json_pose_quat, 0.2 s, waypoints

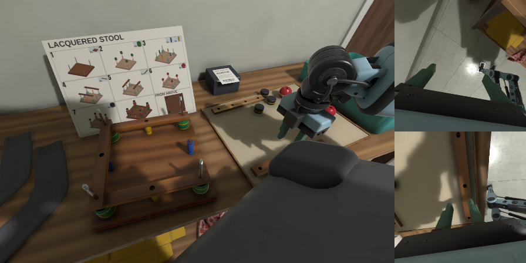R 283 -448 86, 1 0 -100, -98 21 0, 35. L 303 547 156, 0 0 -100, 0 -100 0, 110. Base. Head -39 47. Camera 191 -50 465, 53 -43 -73, -63 -78 0
{"right": {"position": [0.283, -0.448, 0.086], "rotation": [0.003, -0.629, 0.777, 0.000], "gripper": 0.035}, "left": {"position": [0.303, 0.547, 0.156], "rotation": [0.000, 1.000, 0.001, 0.001], "gripper": 0.110}, "base": [0.000, 0.000, 0.000], "head": [-0.679, 0.819]}

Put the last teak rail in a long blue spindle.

{"right": {"position": [0.256, -0.480, 0.079], "rotation": [0.002, -0.603, 0.798, -0.002]}, "left": {"position": [0.304, 0.548, 0.157]}, "base": [0.000, 0.000, 0.001], "head": [-0.678, 0.819]}
